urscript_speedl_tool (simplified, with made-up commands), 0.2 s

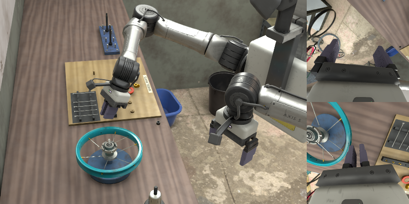R -120 856 1078, -35 90 -24, -56 0 83, 12. L 230 690 748, 0 100 0, -64 0 77, 94. Base. Camera 1830, 3 60 80, 100 -5 0

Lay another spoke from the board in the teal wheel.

right: speedl(in_tool([-0.031, 0.238, 0.066, -0.26, -0.23, 0.64]), a=5)
right: rq_move(222)
left: speedl(in_tool([0.000, 0.000, 0.000, 0.00, 0.00, 0.00]), a=5)
left: rq_move(0)
set_base([0.000, 0.000, 0.00])
